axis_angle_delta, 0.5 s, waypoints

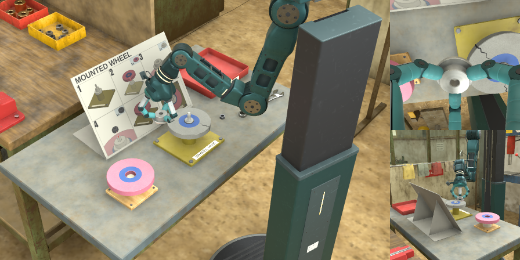R 320 285 156, 0 -1 -100, -38 -93 1, 36, tips 0 -27 136, 23 13 136, -22 13 136. Base. Camera -1026 1017 1392, 64 -41 -65, -53 -85 1

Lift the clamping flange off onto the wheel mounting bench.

position: 0.6 7.6 -7.6; rotation: 0.03 0.01 1.00 9.3; gripper: 2.1; thumb: 0.0 0.9 -0.4; index: -1.1 -0.7 -0.7; middle: 1.1 -0.6 -0.7
base: 0.0 0.0 0.0
